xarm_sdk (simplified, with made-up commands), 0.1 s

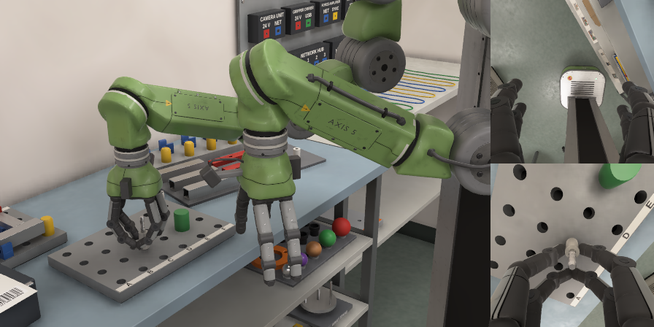R 532 -154 55, 0 0 -100, -91 41 0, 12, tips 18 -14 146, 18 15 147, -18 5 143, -18 -7 143. L 373 110 154, 0 0 -100, 0 -100 0, 126, tips 18 74 147, 18 -74 147, -18 -74 147, -18 74 147. Base. Camera 603 868 606, -24 -90 -38, -96 26 -2
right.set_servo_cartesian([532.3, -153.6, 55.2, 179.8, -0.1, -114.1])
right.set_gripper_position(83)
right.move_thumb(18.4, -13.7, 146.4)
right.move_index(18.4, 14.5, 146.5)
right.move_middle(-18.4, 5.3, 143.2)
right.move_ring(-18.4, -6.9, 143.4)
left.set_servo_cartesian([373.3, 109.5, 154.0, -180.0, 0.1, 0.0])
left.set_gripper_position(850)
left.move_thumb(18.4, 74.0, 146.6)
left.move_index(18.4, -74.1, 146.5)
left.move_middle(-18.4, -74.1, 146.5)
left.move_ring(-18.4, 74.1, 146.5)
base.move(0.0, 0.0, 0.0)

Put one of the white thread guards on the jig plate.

right.set_servo_cartesian([531.9, -153.8, 50.3, 180.0, 0.0, -114.1])
right.set_gripper_position(0)
right.move_thumb(18.4, -6.2, 143.5)
right.move_index(18.4, 2.6, 142.0)
right.move_middle(-18.4, 3.3, 142.3)
right.move_ring(-18.4, -4.9, 142.4)
left.set_servo_cartesian([373.1, 109.6, 154.0, -180.0, 0.1, 0.0])
